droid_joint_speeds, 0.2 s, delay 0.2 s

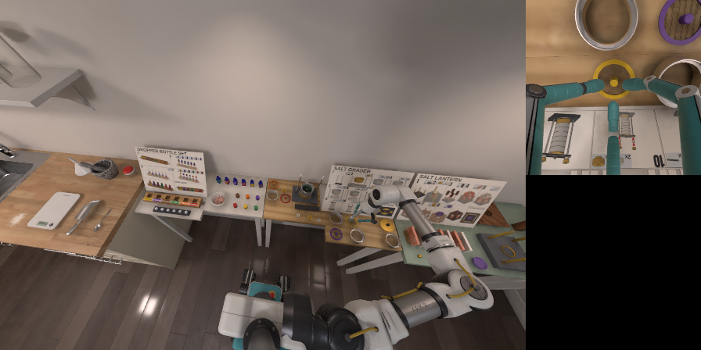R joints 98 72 -103 86 -88 82 132, 516 -455 914, 0 0 -100, 49 87 0, 27, tips 0 -20 199, 17 10 199, -17 10 199. Torso joints 360. Base. Camera 75 0 1875, 56 10 -82, 16 -99 -1

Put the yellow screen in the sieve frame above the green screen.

[-0.13, -0.03, -0.02, -0.04, -0.02, -0.15, 0.00, 0.85, 0.000, 0.000, 0.000, 0.000, 0.000, 0.000, 0.000, 0.000, 0.000, 0.000, 0.000, 0.000, 0.00]
